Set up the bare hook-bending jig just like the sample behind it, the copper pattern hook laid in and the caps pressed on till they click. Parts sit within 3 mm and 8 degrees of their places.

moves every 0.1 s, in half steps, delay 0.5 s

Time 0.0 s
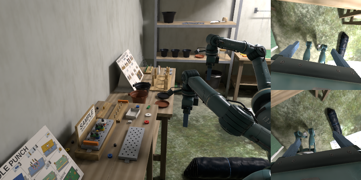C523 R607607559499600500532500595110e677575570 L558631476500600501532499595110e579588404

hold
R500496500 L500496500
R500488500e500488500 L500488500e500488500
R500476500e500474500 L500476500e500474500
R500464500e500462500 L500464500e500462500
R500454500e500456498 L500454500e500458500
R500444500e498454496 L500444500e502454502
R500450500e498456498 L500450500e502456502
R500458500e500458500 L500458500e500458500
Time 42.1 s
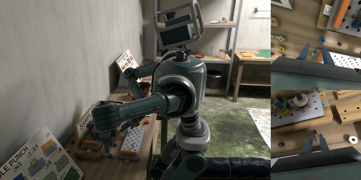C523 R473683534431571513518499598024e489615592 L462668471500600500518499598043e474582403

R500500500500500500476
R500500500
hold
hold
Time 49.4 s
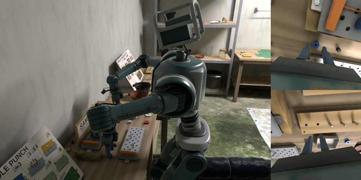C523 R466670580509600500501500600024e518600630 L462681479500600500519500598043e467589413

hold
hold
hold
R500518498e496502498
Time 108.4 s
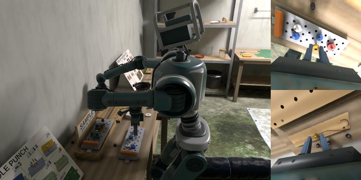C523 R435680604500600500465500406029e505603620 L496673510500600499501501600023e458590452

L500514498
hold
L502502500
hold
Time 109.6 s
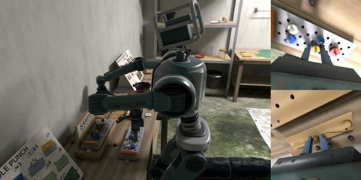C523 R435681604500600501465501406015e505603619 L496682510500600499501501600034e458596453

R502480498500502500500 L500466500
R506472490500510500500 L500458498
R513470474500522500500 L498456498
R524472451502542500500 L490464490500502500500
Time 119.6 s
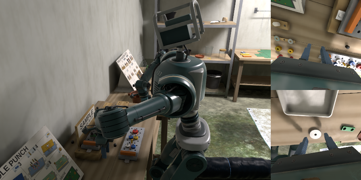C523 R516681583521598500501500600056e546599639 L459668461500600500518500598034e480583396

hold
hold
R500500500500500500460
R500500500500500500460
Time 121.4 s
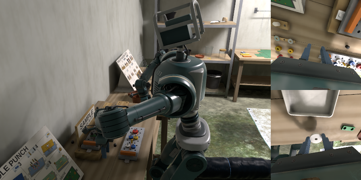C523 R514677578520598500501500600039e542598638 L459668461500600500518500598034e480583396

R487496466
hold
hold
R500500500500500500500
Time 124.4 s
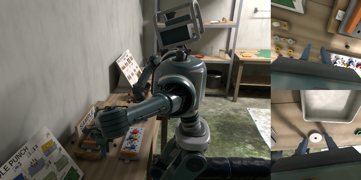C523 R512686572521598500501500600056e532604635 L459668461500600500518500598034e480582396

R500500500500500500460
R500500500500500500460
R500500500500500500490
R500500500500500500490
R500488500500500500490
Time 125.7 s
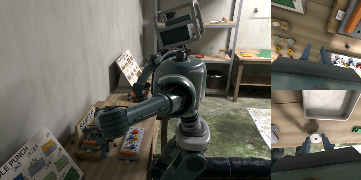C523 R511679571521598500502500600038e531601635 L459668461500600500518500598034e480583396

R458490391e405510409
R461494401
R467496417
R476500437
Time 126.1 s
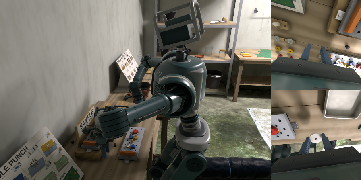C523 R505673554521598500501500600038e510604623 L459668461500600500518500598034e480583396

R483502461
R491502480
R496504494
hold
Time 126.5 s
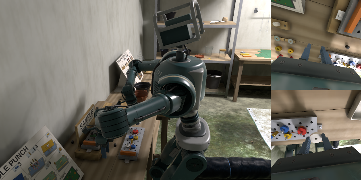C523 R496670530521598500501499600038e493606604 L459668461500600500518500598034e480582396

hold
hold
hold
hold
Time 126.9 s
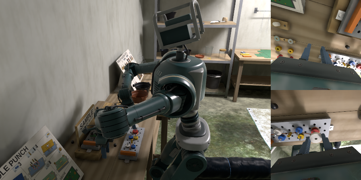C523 R494671524521598500502500600038e490607599 L459668461500600500518500598034e480582396

hold
R504506500
R506510500500500502500
R504514500
R500516500
R500524500
R500528500
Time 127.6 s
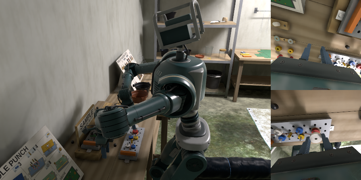C523 R494671525521598500502500600038e490608599 L459668461500600500518500598034e480582396

R500520500
hold
hold
R500500500
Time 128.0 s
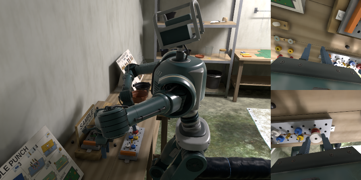C523 R494674525520598500502500600038e491610599 L459668461500600500518500598034e480582396

hold
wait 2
R500500500500500500512
hold
hold
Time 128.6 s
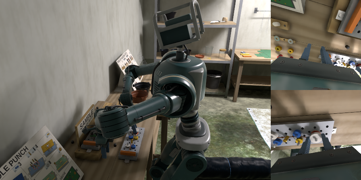C523 R494678525520598500502500600038e491611599 L459668461500600500518500598034e480582396

hold
R500490500
R498468498
R500454504500498500500
R505462518500492500500
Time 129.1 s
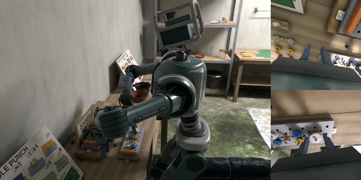C523 R494678525520598500502500600050e491611599 L459668461500600500518500598034e480582396

R513476542500484502500
R521488577500470504500
R529496601498460506500
R532504613498456508500
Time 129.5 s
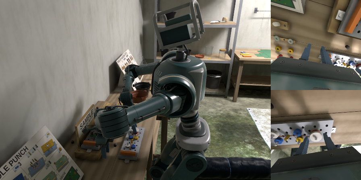C523 R494673524520598500501500600050e490608600 L459668461500600500518500598034e480582396

R534508615498456508500e591470589
R534510613498456506500
R532512613498456506500
R534514615498454506500
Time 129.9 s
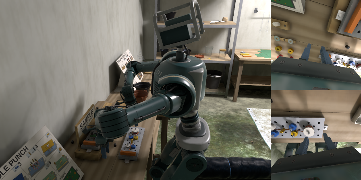C523 R497669536518598502485500599050e498604612 L459668461500600500518500598034e480582396

R534516615496454506500
R534516615496454506500
R534516613496454504500
R536516613496454504500
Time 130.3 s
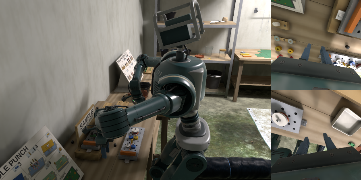C523 R504670561511599505454501589050e521598632 L459668461500600500518500598034e480583396

R535518605494458504500
R529518589496464504500
R520516571498472502500
R514516547498480502500
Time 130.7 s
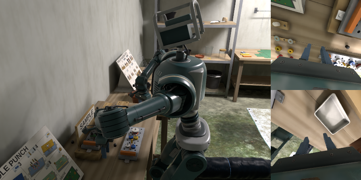C523 R511674586504600504427500568050e556593640 L459668461500600500518500598034e480582396

R507516526498488502500e516500497
R504516510500496500500e500504498
R500512502e494504502
Re494502502
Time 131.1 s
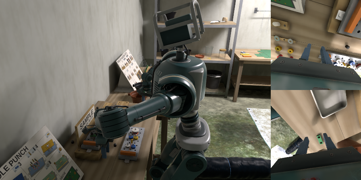C523 R517678607500600501411500545050e578589637 L459668461500600500518500598034e480582396

hold
hold
hold
hold
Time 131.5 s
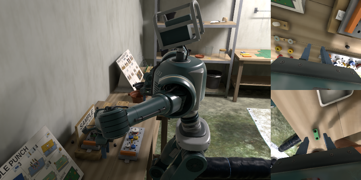C523 R518681611500600500408500538050e579589637 L459668461500600500518500598034e480583395

R498514500500500500481
R498524500
R498524500
R500516500
hold
R500502500
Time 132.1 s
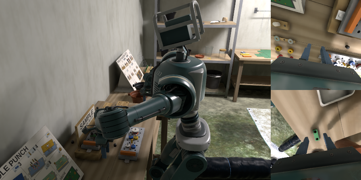C523 R518682611500600500408500538050e578590637 L459668461500600500518500598034e480583395

hold
hold
R500500500500500500469
hold
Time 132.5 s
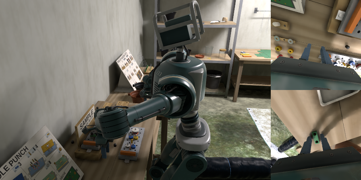C523 R518686611500600500408500538031e576590638 L459668461500600500518500598034e480583395

hold
hold
hold
hold
R500488500
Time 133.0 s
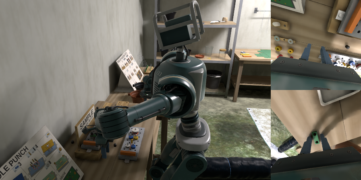C523 R518686611500600500408500538024e576590638 L459668461500600500518500598034e480583395

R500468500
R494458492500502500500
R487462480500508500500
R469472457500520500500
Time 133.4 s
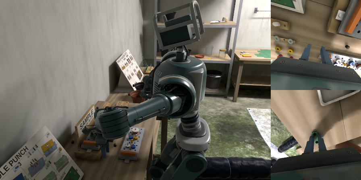C523 R518686611500600500408500538015e576590638 L459668461500600500518500598034e480583395

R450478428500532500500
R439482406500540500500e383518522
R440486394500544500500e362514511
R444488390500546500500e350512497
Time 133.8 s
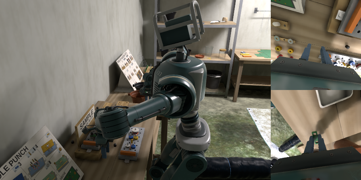C523 R517679609500600500409500541015e578590637 L459668461500600500518500598034e480583395

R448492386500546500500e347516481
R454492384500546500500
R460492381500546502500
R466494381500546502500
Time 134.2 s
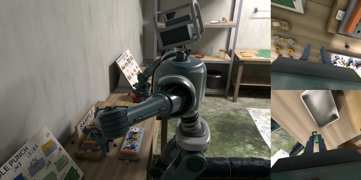C523 R504674588500600500426500567015e556593640 L459668461500600500518500598034e480582396

R470494379500546502500e375528422
R476494377498546500500e387526410
R482494375498546500500
R488496376500546502500
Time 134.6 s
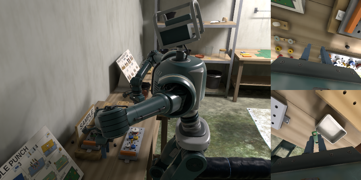C523 R496673566500600501448499586015e524597633 L459668461500600500518500598034e480582396

R494498376500546502500
R498498386498542500500
R503500404498536500500e461522409
R504500430500526502500
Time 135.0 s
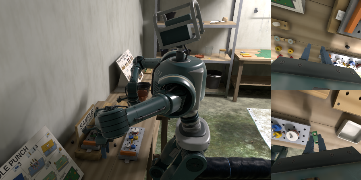C523 R491671537500600500484500599015e499604614 L459668461500600500518500598034e480582396

R504502454500516502500
R501502476498508500500
R500504492
hold
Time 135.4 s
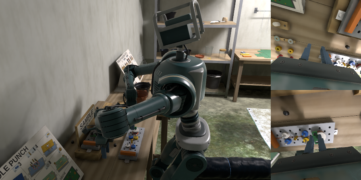C523 R491671514500600500513500599015e487610591 L459668461500600500518500598034e480582396

hold
hold
hold
hold
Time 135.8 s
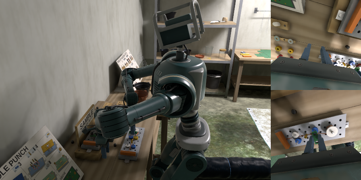C523 R492672510500600500518500598015e485612585 L459668461500600500518500598034e480582396

hold
R500504502500502502500
R500508502500502504500
R500512500
R500516500
R500524500
R500528500
R500520500
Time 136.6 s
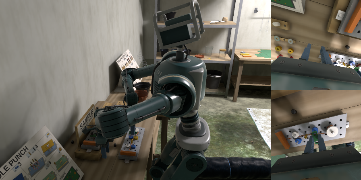C523 R492672510499600500519501598015e486613585 L459668461500600500518500598034e480582396

hold
hold
R500500500
hold
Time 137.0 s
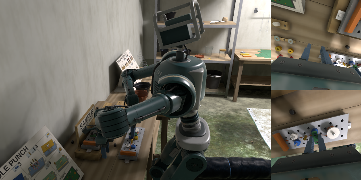C523 R492676510498600500519501598015e486615585 L459668461500600500518500598034e480582396

hold
hold
R500500500500500500521
hold
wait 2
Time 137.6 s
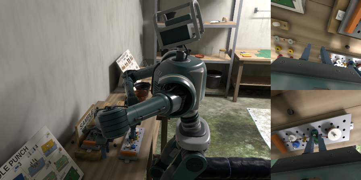C523 R492678510498600500519501598015e487615585 L459668461500600500518500598034e480582396

R500498500
R500480500
R500458500
R496452512
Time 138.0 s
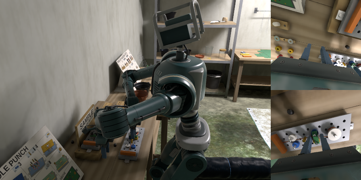C523 R492678510498600500519501598036e487615585 L459668461500600500518500598034e480582396

R491458528500498500500
R480466557500496500500
R469472585500496500500
R457478601500494498500
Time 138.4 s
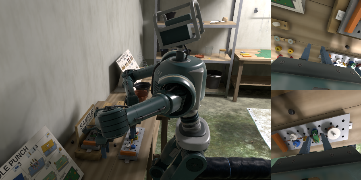C523 R492673510498600500519501598036e486614585 L459668461500600500518500598034e480582396

R450482604500494498500
R441482600502494498500e547466576
R431484594502494500500e542466559
R419486585500494500500e533474541
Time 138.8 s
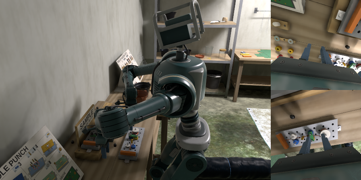C523 R487666521498600499517501599036e489608597 L459668461500600500518500598034e480582396

R411488579500494500500e521482525
R404490567500494500500e504486506
R398492555502494500500e486492488
R391494542502494500500e471494471
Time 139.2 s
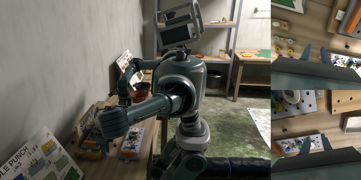C523 R474662543499600500512500599036e499601614 L459668461500600500518500598034e480582396

R387496530500494500500e459494457
R383502520500494500500
R386508508
R398516501502496502500
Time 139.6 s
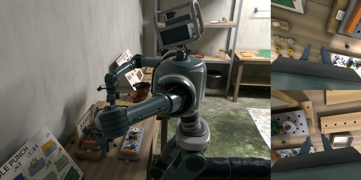C523 R451659558500600500507500600036e501598616 L459668461500600500518500598034e480582396

R414526495502494502500
R440546494
R464564495
R484574497
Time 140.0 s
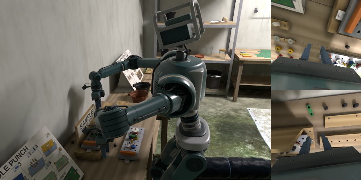C523 R426659562501600499504501600036e491598604 L459668461500600500518500598034e480582396

R494574498
R500560498
R500540498
R500518498
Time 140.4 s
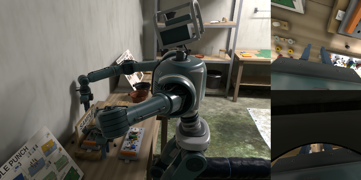C523 R415668561500600500501500600036e484603589 L459668461500600500518500598034e480582396

R500506500
hold
hold
hold
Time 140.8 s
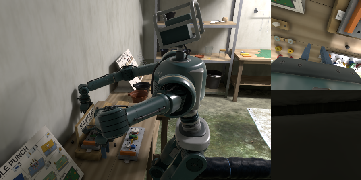C523 R415680561500600500501500600036e484609585 L459668461500600500518500598034e480582396

R496506500
R492512500
R494514500
R498514500
R500514500
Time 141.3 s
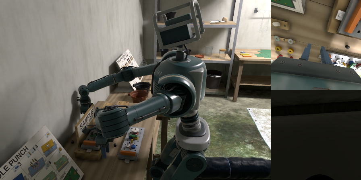C523 R415681561500600500501500600036e484609585 L459668461500600500518500598034e480582396

R498512500
hold
hold
hold
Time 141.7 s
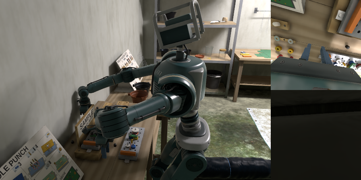C523 R413684561500600500501500600036e484611581 L459668461500600500518500598034e480582396

hold
R500500500500500500464
hold
hold
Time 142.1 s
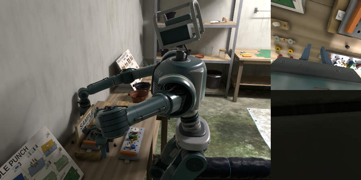C523 R413686561500600500501500600036e484612580 L459668461500600500518500598034e480582396

hold
hold
hold
R500486500
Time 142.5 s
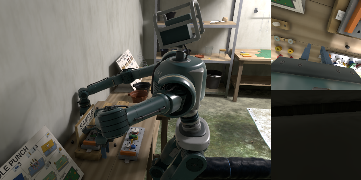C523 R413685561500600500501500600017e484612580 L459668461500600500518500598034e480582396

R500462500e497476520
R500438500e495462528
R500426500
R508422498
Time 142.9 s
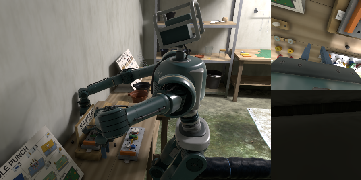C523 R413685561500600500501500600015e484612580 L459668461500600500518500598034e480582396

R524424497500502498500
R550438492
R579458485500504498500e534478575
R601476477498504498500e541486577
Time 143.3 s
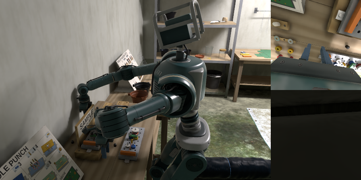C523 R413674561499600500501500600015e483605585 L459668461500600500518500598034e480582396

R615488468498504498500e540490567
R620496456500506498500
R618504446500506498500
R612508436500506498500
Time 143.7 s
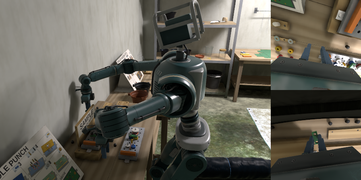C523 R424661559499600501503499600015e488599598 L459668461500600500518500598034e480582396

R605514425500506498500
R597516413498506498500
R589516403498506500500e471516455
R579516397500506500500
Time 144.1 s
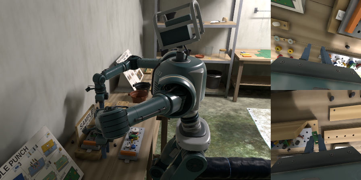C523 R451660549499600501507500600015e495598610 L459668461500600500518500598034e480583395

R570518388
R558518384500504500500
R546518379500506500500
R538518385498506500500
